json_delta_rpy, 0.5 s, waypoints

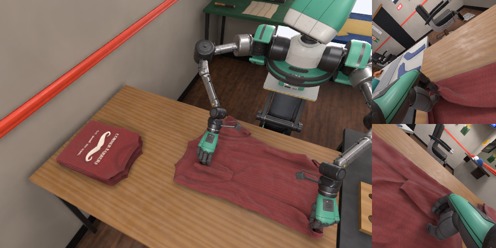R 607 -252 817, 6 0 -100, 100 1 6, 31, tips 15 26 124, 21 72 125, 4 72 125, -13 70 122, -27 72 110. L 724 209 830, 4 0 -100, -96 -27 -4, 0, tips 16 -40 122, 17 -55 124, 7 -45 63, -10 -43 56, -22 -42 51. Base. Camera 1207 -60 1746, -60 -31 -74, -43 90 -3

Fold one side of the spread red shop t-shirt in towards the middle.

{"right": {"position": {"x": 5.1, "y": 0.4, "z": 0.0}, "rotation": {"roll": 0.0, "pitch": -0.1, "yaw": 0.0}, "grip": 0.00, "thumb": {"thumb_x": 1.6, "thumb_y": 21.1, "thumb_z": -5.9}, "index": {"index_x": 0.0, "index_y": -13.9, "index_z": -2.5}, "middle": {"middle_x": 0.8, "middle_y": -10.3, "middle_z": -1.8}, "ring": {"ring_x": 0.0, "ring_y": -5.2, "ring_z": 0.0}, "little": {"little_x": -0.1, "little_y": -5.1, "little_z": 0.0}}, "left": {"position": {"x": 0.3, "y": 0.0, "z": -0.1}, "thumb": {"thumb_x": 3.0, "thumb_y": -28.5, "thumb_z": -15.2}, "index": {"index_x": 5.1, "index_y": 28.4, "index_z": -16.3}, "middle": {"middle_x": 0.0, "middle_y": 0.5, "middle_z": 0.3}, "ring": {"ring_x": -0.5, "ring_y": 0.5, "ring_z": -0.3}, "little": {"little_x": 0.7, "little_y": 0.9, "little_z": 0.6}}, "base": {"forward": 0.0, "left": 0.1, "turn_left": 0.0}}
